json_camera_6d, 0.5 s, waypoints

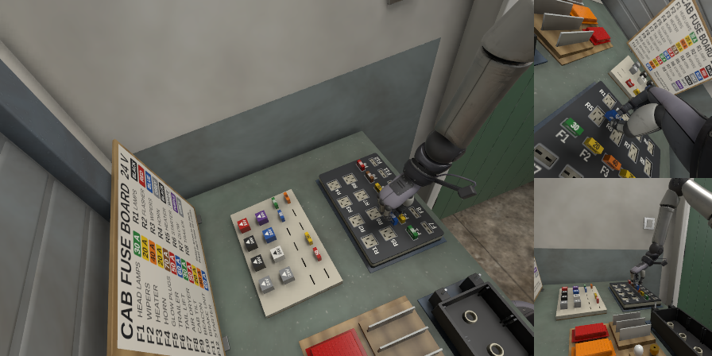R 293 89 695, 19 61 77, -93 37 -7, 0, tips 13 29 104, 14 47 105, 6 37 55, -8 35 49. Base. Camera 737, -19 -61 -77
{"arm": {"position": [0.293, 0.089, 0.695], "rotation": [0.327, 0.697, -0.638, -0.926, 0.370, -0.071], "gripper": 0.000, "thumb": [0.013, 0.029, 0.104], "index": [0.014, 0.047, 0.105], "middle": [0.006, 0.037, 0.055], "ring": [-0.008, 0.035, 0.049]}, "base": [0.000, 0.000, 0.000]}

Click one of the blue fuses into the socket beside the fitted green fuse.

{"arm": {"position": [0.380, 0.094, 0.691], "rotation": [0.318, 0.700, -0.640, -0.929, 0.363, -0.064], "gripper": 0.000, "thumb": [0.013, 0.036, 0.102], "index": [0.014, 0.040, 0.103], "middle": [0.006, 0.037, 0.055], "ring": [-0.008, 0.035, 0.049]}, "base": [0.000, 0.000, 0.000]}
